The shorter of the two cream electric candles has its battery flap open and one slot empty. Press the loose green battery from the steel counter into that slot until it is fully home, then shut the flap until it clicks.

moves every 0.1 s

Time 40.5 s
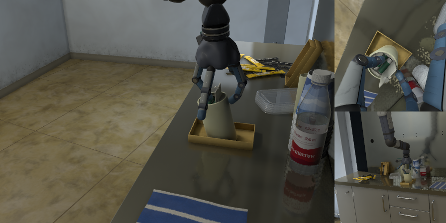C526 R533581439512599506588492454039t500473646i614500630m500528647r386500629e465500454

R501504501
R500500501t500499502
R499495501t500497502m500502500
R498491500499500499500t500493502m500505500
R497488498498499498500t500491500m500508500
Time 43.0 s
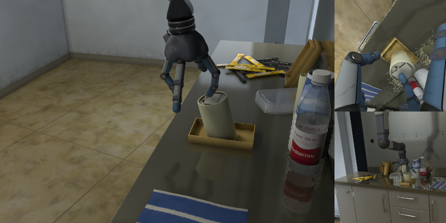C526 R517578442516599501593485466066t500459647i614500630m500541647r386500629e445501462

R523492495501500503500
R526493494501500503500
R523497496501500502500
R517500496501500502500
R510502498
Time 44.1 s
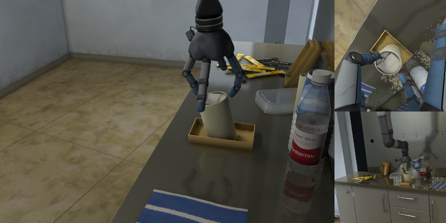C526 R529577439511599502593490465066t500459647i614500630m500541647r386500629e460501456

R503507499t500502500m500498500
R503505499500499501500t500505500m500495500
R501502500t500502499m500496499
Rt500508498i498500502m500488497r503500503
Rt500502500i500500499m500498500r499500500
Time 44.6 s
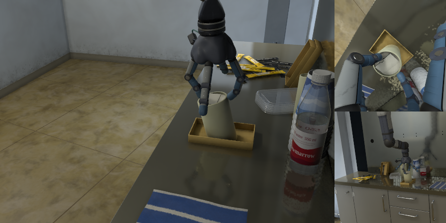C526 R530579439511599503594491466052t500466645i614500630m500533645r387500630e462501456

Rt500503500i499500500m500496499r501500501
Rt500506498i498500502m500490497r503500503
R500501500t500513495i496500503m500481493r506500505
Rt500513495i495500504m500481493r507500505
Rt500512496i494500505m500483494r507500505
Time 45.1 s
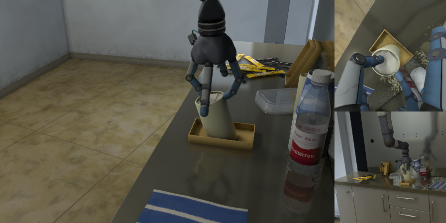C526 R530579439510599503594491466039t500470644i607500635m500526643r394500636e462501456

R501500499t500513496i493500505r507500505
R503499499t500514495i495500503r507500504
R503499499t500514495i497500502m500483493r507500504
R503500499t500514495r506500504
Rm500483493r507500504
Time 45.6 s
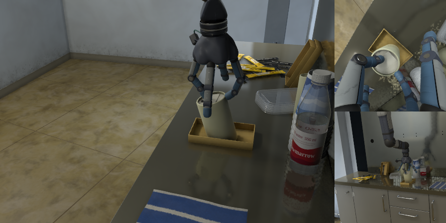C526 R531579439510599503594491466039t500471646i598500642m500525644r403500642e463501455

Rt500513495m500484494
Rt500512495m500486495r502500501
Rt500511496m500488496r501500500
Rt500510496m501489496r501500500
Rt500509497m501491497
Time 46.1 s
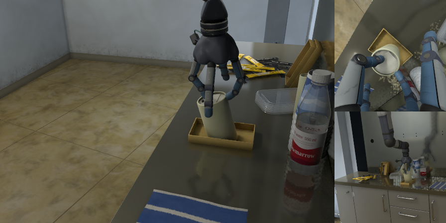C526 R532579439510599503594491466039t500471646i599500642m500526645r408500644e463501455

Rt500508497m500492497r503500501
Rt500506498m500493498
R500501500m500494498
R501503500t500505498
R501503500m500495498
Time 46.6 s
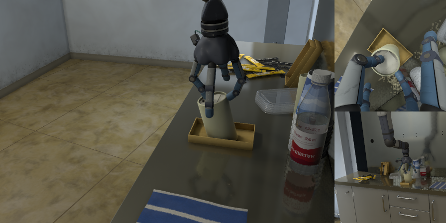C526 R532579439511599503594491466040t500470646i599500642m500526645r410500645e463501455

Rt500503499i501500499m500497499
R498501500t500501500i501500500m500499500
R497498501500500499500t500499500m500501501
R496494501499501498500i501500499m500501500
R495490501498501496500t500499500m500501500
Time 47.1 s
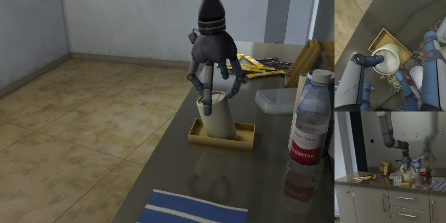C526 R531578439513599501593488465042t500469646i598500642m500528645r410500645e461501456

R494488502497500492500t500498500i499500501m500502500
R494488501497500491500t500495500i505500497m500506500r492500496
Rt500492500i511500493m500510501r484500491
R500498500t500489500i511500492m500513501r483500490
R501499500t500490500i507500495m500513501r484500490
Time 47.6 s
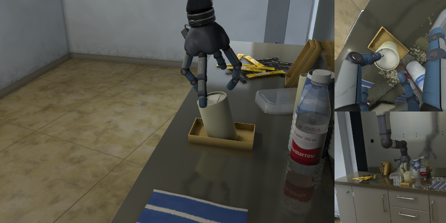C526 R529574439522598498592479466063t500459646i608500635m500539646r395500637e453501459

Ri507500494r490500493
Ri505500495r493500494
Ri505500496
hold
Rr496500496
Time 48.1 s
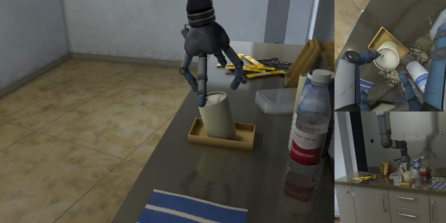C526 R529574439522598498592479466075t500455646i614500629m500545646r390500633e453501459

R500500500500502499500t500497500m500503500r496500496
R499500500502506498500t500494500m500507500
R498500500505511496500t500491500m500509500
R497499500508519493500
R496500501511526490500
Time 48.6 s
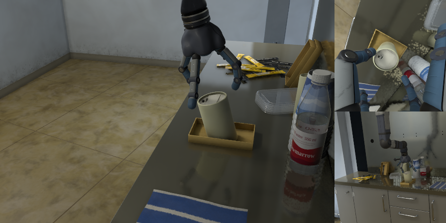C526 R529573439530595501579476444092t500446646i614500629m500553646r390500633e450501460

R496500500512529489500m500502500r496500496
R496499500512530489500
R496500501513530489500
R495500501513530489500r494500494
R496499500512531489500
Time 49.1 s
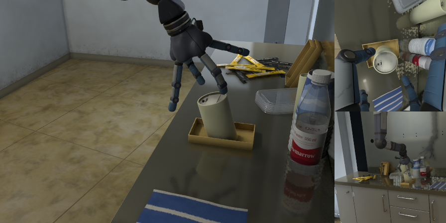C526 R527573440550587500529483406093t500445646i614500629m500555646r390500633e441500467

R496500501512530489500
R497502501511528490500r496500496
R498505501510524491500
R500510500506516494500
R502515500503509497500
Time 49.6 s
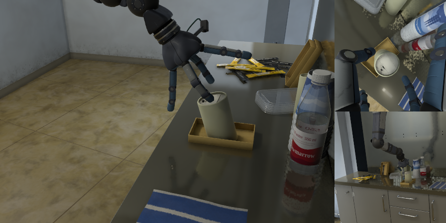C526 R527576440561579491486499401093t500445646i614500629m500555646r389500633e433498470

R504518499
R504520499r496500496
R504520499
R503518500
R503513500
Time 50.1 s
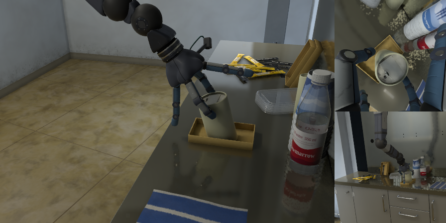C526 R529586439561579490484500401093t500445646i614500629m500555646r390500633e438500466

R502508500t500503500m500497500
Rt500505500m500495500
R500501500t500505500
Rt500505500m500495500
Rt500505500m500495500
